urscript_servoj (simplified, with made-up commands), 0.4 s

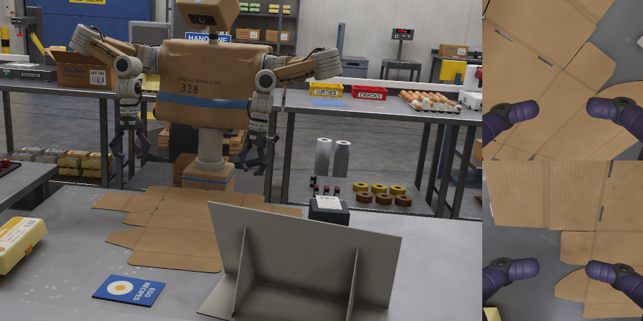R joints 110 24 -115 109 -63 3 77, 404 -171 172, 15 9 -99, -13 99 7, 39, tips 0 -28 130, 0 27 131. L joints 108 37 -114 120 -67 -3 36, 375 231 159, 15 -7 -99, 71 70 6, 40, tips 0 28 130, 0 -28 130. Torso joints 546. Base. Camera 1921 478 693, -94 -17 -30, -20 98 6
right: servoj([1.9201, 0.4247, -2.0049, 1.9060, -1.0911, 0.0549, 1.3441])
right: rq_move(176)
right: set_thumb([0.000, -0.028, 0.130])
right: set_index([0.000, 0.027, 0.131])
left: servoj([1.8806, 0.6394, -1.9816, 2.0912, -1.1607, -0.0525, 0.6269])
left: rq_move(174)
left: set_thumb([0.000, 0.028, 0.130])
left: set_index([0.000, -0.028, 0.130])
set_torso([0.546])
set_base([0.000, 0.000, 0.0000])

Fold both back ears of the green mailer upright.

right: servoj([1.7954, 0.3349, -2.0516, 1.7219, -1.0207, -0.0285, 1.2529])
right: rq_move(174)
right: set_index([0.000, 0.028, 0.131])
left: servoj([1.7475, 0.7583, -1.9799, 2.0020, -1.1380, -0.1836, 1.0154])
set_base([0.000, 0.000, 0.0002])
